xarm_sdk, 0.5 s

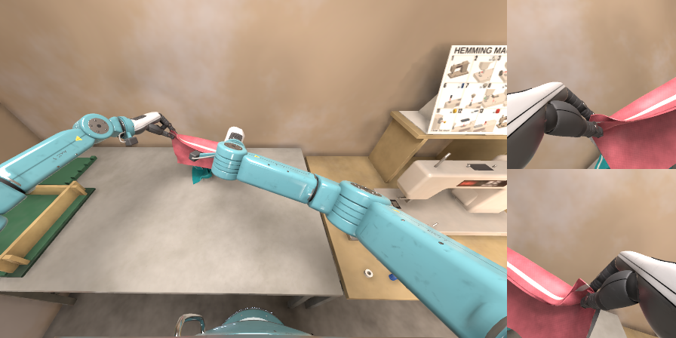R 592 75 242, 49 19 -85, 86 -27 44, 0, tips 13 42 126, 16 57 127, 7 45 63. L 665 306 246, 34 -36 -87, -86 26 -44, 0, tips 15 -43 126, 18 -58 127, 6 -45 63. Base. Head 0 46. Camera 134 -2 610, 70 0 -72, 0 -100 0
right.set_servo_cartesian([592.0, 75.4, 242.1, 152.8, -17.3, 81.4])
right.set_gripper_position(0)
right.move_thumb(13.0, 41.7, 125.5)
right.move_index(16.0, 56.7, 126.9)
right.move_middle(6.7, 45.4, 62.5)
left.set_servo_cartesian([665.1, 306.3, 245.6, -153.0, -12.6, -113.4])
left.set_gripper_position(0)
left.move_thumb(15.1, -43.1, 125.6)
left.move_index(18.4, -58.5, 127.3)
left.move_middle(6.2, -45.0, 63.1)
base.move(0.0, 0.0, 0.0)
head.move(0.1, 45.9)

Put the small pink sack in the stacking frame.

right.set_servo_cartesian([592.3, 77.1, 241.7, 152.8, -17.1, 81.3])
right.move_thumb(16.3, 59.5, 119.5)
right.move_index(18.5, 36.8, 120.1)
right.move_middle(6.7, 45.2, 63.1)
left.set_servo_cartesian([665.4, 308.3, 244.9, -152.9, -12.7, -113.4])
left.set_gripper_position(2)
left.move_thumb(16.7, -61.4, 118.8)
left.move_index(19.3, -38.9, 120.2)
left.move_middle(6.2, -44.9, 62.9)
base.move(6.5, 76.0, 2.0)
head.move(0.3, 45.8)
